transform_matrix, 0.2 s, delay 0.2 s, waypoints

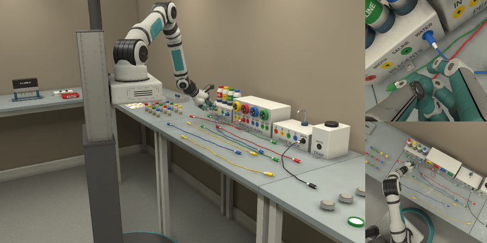R 563 410 83, 72 7 -69, -67 -16 -72, 21, tips 0 31 91, 15 -5 147, -4 -10 126, 7 -12 109, -16 -5 147. Base. Camera -124 -1477 578, 25 93 -27, 96 -27 -3
matrix: 0.162 -0.674 0.721 0.563 -0.985 -0.160 0.071 0.410 0.068 -0.721 -0.689 0.083; gripper: 0.021; thumb: 0.000 0.031 0.091; index: 0.015 -0.005 0.147; middle: -0.004 -0.010 0.126; ring: 0.007 -0.012 0.109; little: -0.016 -0.005 0.147
base: 0.000 0.000 0.000

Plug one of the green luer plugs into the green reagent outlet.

matrix: 0.227 -0.726 0.649 0.565 -0.974 -0.182 0.137 0.488 0.018 -0.663 -0.749 0.057; gripper: 0.031; thumb: 0.000 0.028 0.100; middle: -0.013 -0.018 0.110; ring: 0.013 -0.017 0.093; little: -0.015 -0.005 0.147
